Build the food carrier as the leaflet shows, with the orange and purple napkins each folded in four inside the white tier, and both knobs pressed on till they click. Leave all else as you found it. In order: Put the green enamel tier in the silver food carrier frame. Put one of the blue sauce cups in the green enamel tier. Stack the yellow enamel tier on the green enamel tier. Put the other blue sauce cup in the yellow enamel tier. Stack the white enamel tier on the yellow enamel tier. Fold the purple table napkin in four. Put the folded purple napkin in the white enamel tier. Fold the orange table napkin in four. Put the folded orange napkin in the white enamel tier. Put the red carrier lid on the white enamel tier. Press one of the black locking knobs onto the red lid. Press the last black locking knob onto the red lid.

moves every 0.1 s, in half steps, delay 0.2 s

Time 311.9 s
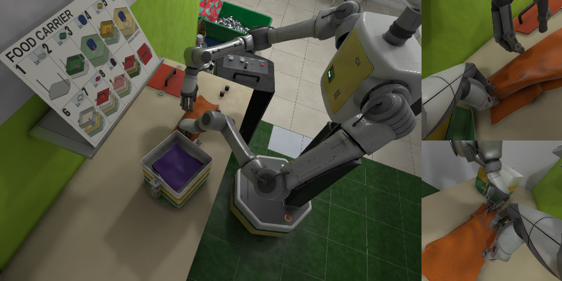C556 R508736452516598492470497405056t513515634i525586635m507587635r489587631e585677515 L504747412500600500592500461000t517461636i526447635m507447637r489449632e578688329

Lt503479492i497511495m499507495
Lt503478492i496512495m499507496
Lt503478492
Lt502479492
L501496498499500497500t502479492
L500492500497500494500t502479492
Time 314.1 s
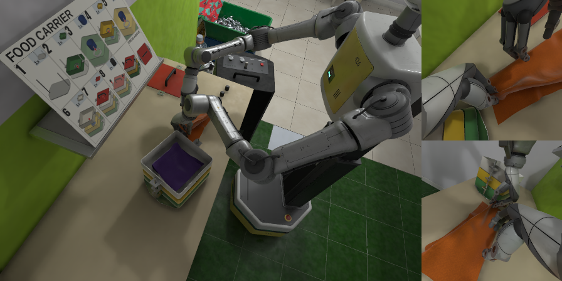C556 R508736452516598492470497405056t513515634i525586635m507587635r489587631e585677515 L503739412532594487587466464000t517459635i525446636m505448636r489449632e563675338

Lt502479492
R502498501500502500500t501503500i500498500m500498500r500498500 L503498499501500503500t502479492
R502498504502510501500t501506500i500495500m500495500r500495500 L505502499503500506500t502479492
R503496506503520502500m500495500 L506508497505498512500t502479492
R504496509503526502500t501505500i500495500m500495500r500495500 L507510495505498515500t502479492
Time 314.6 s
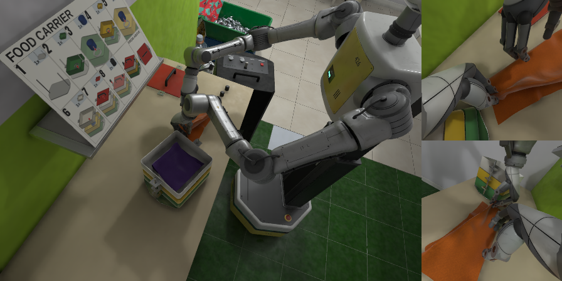C556 R508736452515598492467497406051t513517634i525584635m507585635r489585631e586678515 L503740412530595488587468463000t517459635i525446636m505448636r489449632e564676338

R506496510502530501500t500502500i500499500m500499500r500496500 L509508496505500515500t502479492
R506496510502532501500t500507499i500496500m500498500 L508508498505500515500t502479492
R505498512504532500500t500501500i500498500m500498500 L507510500506500513500t502479492
R505498512504530500500t500505499i500496499 L506508497506500510500t502479492
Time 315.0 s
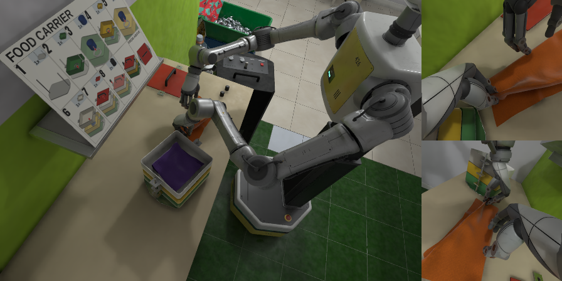C556 R509736454513599491449498414043t514522634i525580635m507581635r489580631e593681520 L504742412520598491590478463000t517459635i525446636m505448636r489449632e569680334

R504498509503530502500t500498500i500501500 L506506497504500509500t502479492i497512495r500499500
R504496509503530502500i500501500 Lt501487495i498505498m501500498r500495500
R504496509503530502500 L501496498501500503500t501492498i499502499m501499499
R505498512505532503500 L494478503503500506500t500500499i499494499m501493499r500492500
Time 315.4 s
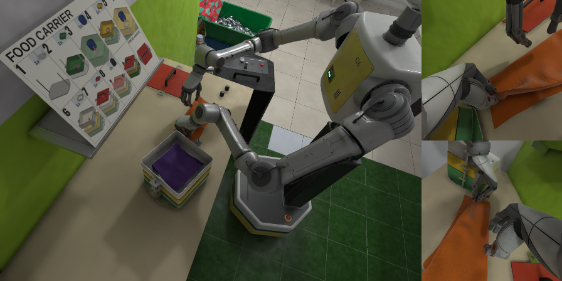C556 R509735457510599491428501430039t514524634i525579635m506579635r489579631e599685521 L505744412513599495592486463000t517459635i526446636m506447636r489448632e572683331

R505498512505532503500 L485466510505500512500t499505500i499490500m500490500r500491500
R506498510503530502500 L471474518505502512500t498510499i499486499m500485499r500491499
R504498509504530500500 L458490524505502512500t498512500i499486500m500487500r500490500e481490528
R503498511504530500500 L453502526504502509500t498511500i500490500m500489500r500489500
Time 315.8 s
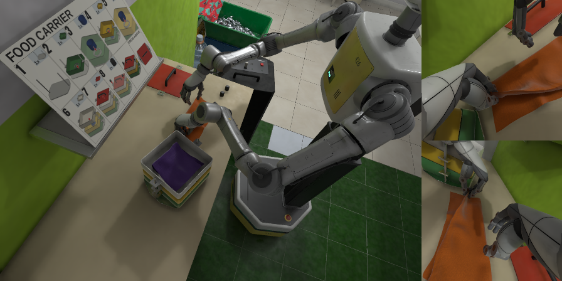C556 R509735460507599491415501447040t514523634i525579635m506579635r489579631e605690520 L502739414507600497592492462005t517460634i525438635m507439635r489439632e571682332

R504498509503530502500 L456508525502502508500t498510500i500491500m500491501r500488500
R504498509503530502500 L468506519503502506500t499508500i500494500m500493500r500490500
R506502510504532500500 L482502511i500496500
R504504509506532501500 L492500502501500503500m500498500
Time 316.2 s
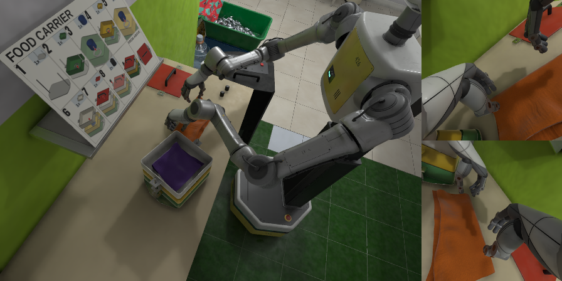C556 R510735463504600492404502472040t514523634i525579635m506579635r489579631e609695516 L491740420501600500592499460035t514475634i525423635m507423635r489424631e568681339

R505506507506530501500
R505506507503530502500
R504508509503530502500
R504510509504530500500
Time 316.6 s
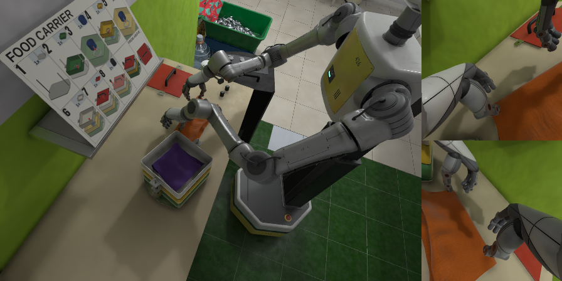C556 R510736465502600495400502492040t514523634i525579635m506579635r489579631e612700510 L489740420500600500592500460039t514477634i525422635m507421635r489421631e568681340

R503508511506530501500e499510474
R504506509506532501500
R504506509503530502500
R504506509503528502500
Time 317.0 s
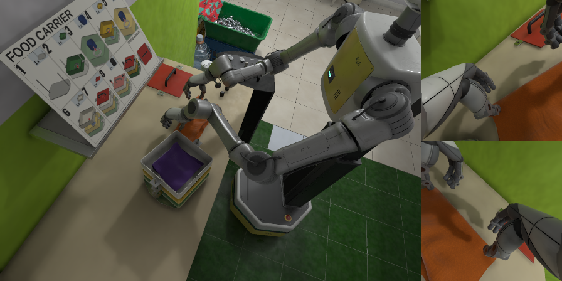C556 R510739467500600497401501516040t514523634i525579635m506579635r489579631e614703503 L489741420499600500592501460040t514477634i525422635m507421635r489421631e568681340

R504506509504526500500
R503504506504518500500
R502502501502512501500
hold
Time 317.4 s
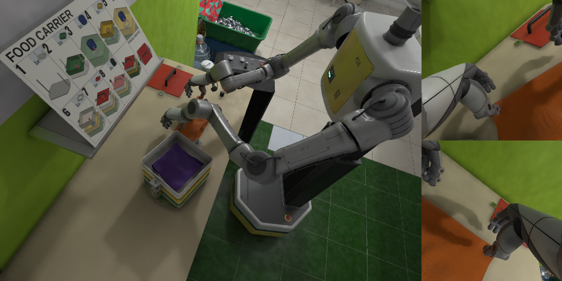C556 R511740470499600500407500536040t514523634i525579635m507579635r489579631e614705498 L489741420499600500592501460040t514477634i525422635m507421635r489421631e568681340

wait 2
R502498501
R502500501 L503500499
R502512501 L502512501
R504524500501500498500 L502524501502498501500
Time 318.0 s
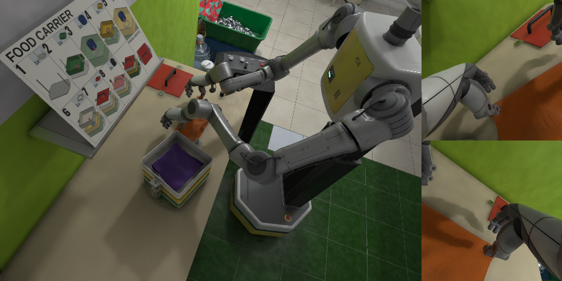C556 R511741470499600500408499540040t514523634i525579635m507579635r489579631e614705497 L489741420499600500592501460040t514477634i525422635m507421635r489421631e568681340

R503528499 L503528499
R501528498 L503528499
R503522499 L503522499
R503514499 L503514499
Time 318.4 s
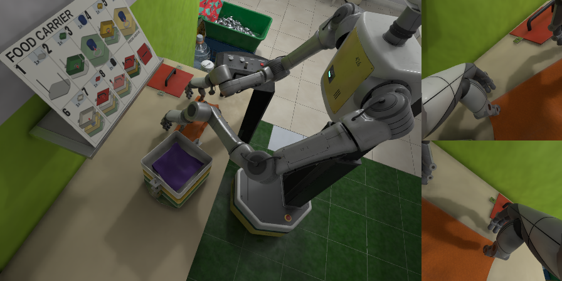C556 R511746470500600500408500540040t514523634i525579635m507579635r489579631e615706496 L489746420499600501592501461040t514477634i525422635m507421635r489421631e569683343

R501506498 L503506499
hold
hold
Rt500499501
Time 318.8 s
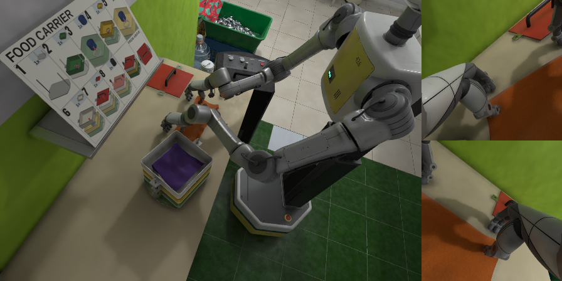C556 R511749470500600500408500540040t514523634i525579635m507579635r489579631e615706496 L489749421499600501592501461039t514477634i525422635m507421635r489421631e570684343

R502504501
R502506501500500500500t500500501i500499500m500498500r500498500 L501506498t500498500i500501500m500502500r500502500
Rt501504500i500496500m500495500r500495500 Lt501495500i500505500m500505500r500505500
Rt501505500m500495500 Lm500505500r500505500
Ri500496500m500495500r500495500 Li500505500m500505500r500505500
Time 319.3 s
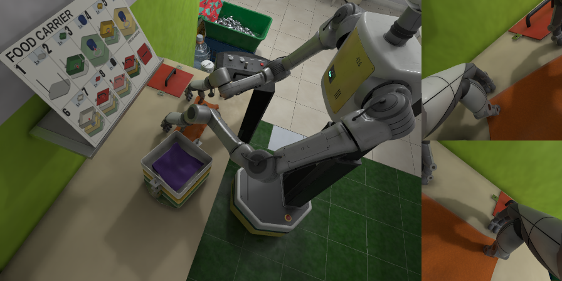C556 R511748470501600500408500539039t514523634i525578635m506578635r489578631e615706496 L489749421499600501592501461038t514477634i525422635m507422635r489422631e570684344

Rt501505500i500496500m500495500r500495500 Lt501496500i500505500m500505500r500505500
Rt501505500i500496500m500495500r500495500 Lt501496500i500505500m500505500r500505500
Rt501505500i500496500m500495500r500495500 Lt501495500i500505500m500505500r500505500
Rt501506500i500496500m500495500r500495500 Lt501495500i500505500m500505500r500505500
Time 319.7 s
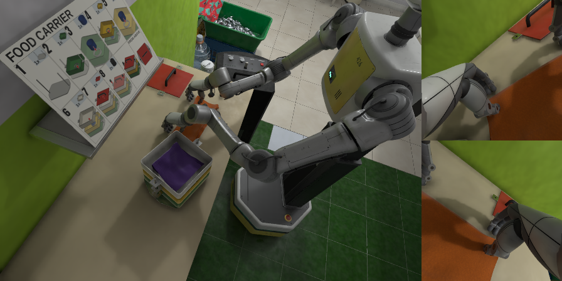C556 R511748470501600500408501539029t514526634i525572635m506570635r489571631e615706496 L489749420499600501592501461028t515474634i525430635m507430635r489430631e570684344

Rt501506500i500496500m500495500r500495500 Lt501495500i500505500m500505500r500505500
Rt501506500i500496500m500495500r500495500 Lt501495500i500505500m500505500r500505500
Rt501506500i500496500m500495500r500495500 Lt501494500i500505500m500505500r500505500
Rt501507500i500496500m500495500r500495500 Lt501494500i500505500m500505500r500505500
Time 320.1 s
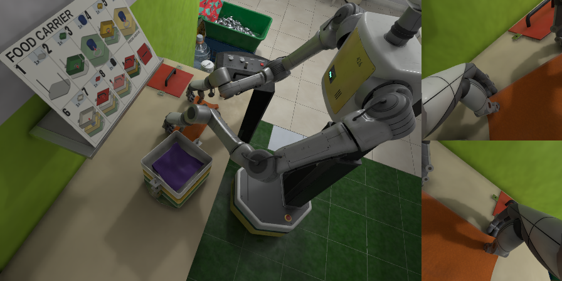C556 R511748470501600500408501539021t515529635i525568635m506565635r489565631e615706496 L489748420499600501592501461019t515471634i525435635m507435635r489435631e570684344

Rt501507500i500496500m500495500r500495500 Lt501494500i500505500m500506500r500505500
Rt501508500i500495500m500495500r500495500 Lt501494500i500506500m500507499r500505500
Rt501508499i500495500m500494500r500495500 Lt500499500i500506500m500508499r500505500
Rt500502499i500495500m500494500r500495500 Li500506499m500508498r500505500
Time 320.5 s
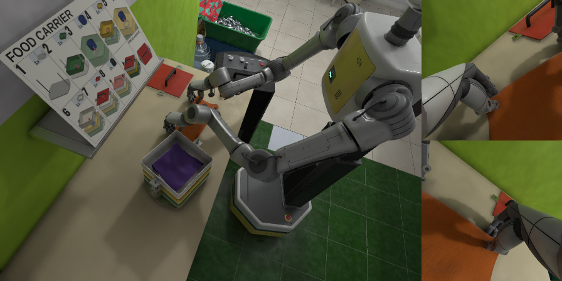C556 R511748470501600500408501539010t516534635i525563635m506559636r489559631e615706496 L489748421499600501592501461011t516467635i525441636m507439637r489441632e570684344

Ri500495500m500494499r500495500 Li500506498m500508498r500505500
Ri500495500r500496500 Lt501491498i499503499m499503498
Ri500495500 Lt502484496i499505498m499504497
Ri500495499m500497499 Lt502478494i498507497m499506496
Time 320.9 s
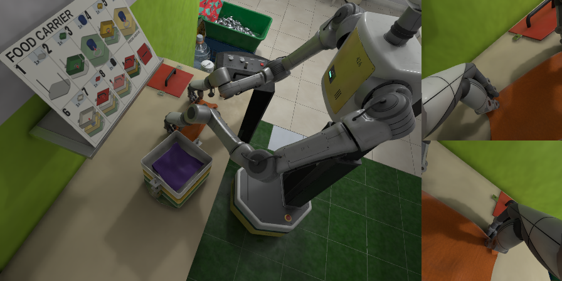C556 R511748470500600500408500539003t516536635i525556636m507554636r489552632e615706496 L489748421499600501592501461006t515468635i525448635m507443637r489448632e570684344

Rt501509498i499497498m500496498 Lt502479494i498508497
Rt502516496i498494497m499494497 Lt502481494
Rt502521493i498492496m499493496 Lt502482494i497510496m500505498
Rt502519494 Lt502482494i497511496m500506498
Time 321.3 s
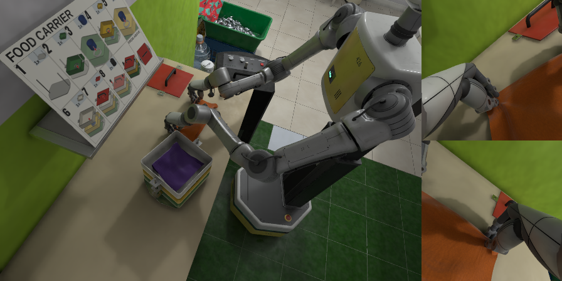C556 R511748470500600500408500539000t516537634i525554635m507554636r489551631e615706496 L489748421499600501592501461000t517462634i525446636m507445635r489449632e570684344

R503504499t502518494 L502504497t502482494
R503492499t502518494 L502492497t502482494
R503476499t502517494 L502478497t502481494
R503462499t502517494e488492509 L502466497t502481494i497510496m499505498
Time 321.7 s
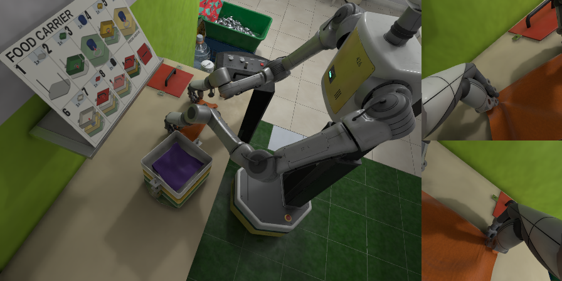C556 R511748470500600500408500540000t517539634i525553635m507554636r489551631e615706496 L489748421499600501592501461000t516462634i525447635m507446635r489449632e570684343

R504458498t502517494 L504458498t502481494
R503466499t502517494 L504464498t502481494e486482492
R502476501t502517494 L501476498t502482494
R502488501t502517494 L500488500t502482493
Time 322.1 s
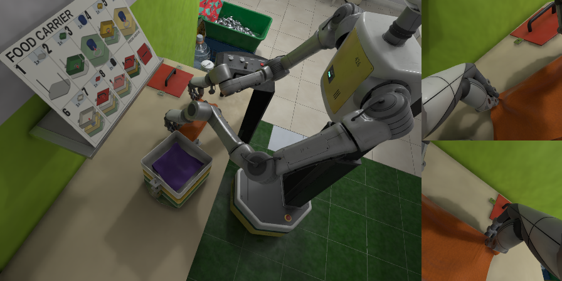C556 R511741470500600500408500540000t517539634i525553635m507554636r489551631e614705497 L489741420499600501592501461000t517461634i524447635m506447635r489449632e568681340

Rt502517494 Lt502482493
Rt502517494 L503498499t502482493
R503498499t502517494 Lt502482493
R503492499t502517494 L503494499t502482494
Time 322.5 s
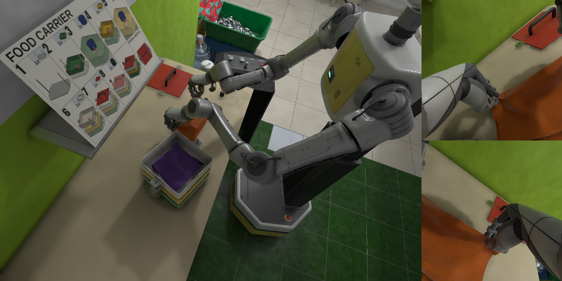C556 R511739470500600500408500540000t517539634i525553635m507554636r489551631e613705497 L489739420499600501592501461000t517461634i524447635m506447635r489449632e568680340

R504468505501500503500t502517494 L499470506501504503500t502482494
R506442510503500506500t502517494 L496442514503506506500t502481494
R507422511505502507500t502517494 L494420518505508507500t502482494
R510408515504502509500t502517494 L493406521505510507500t502482493
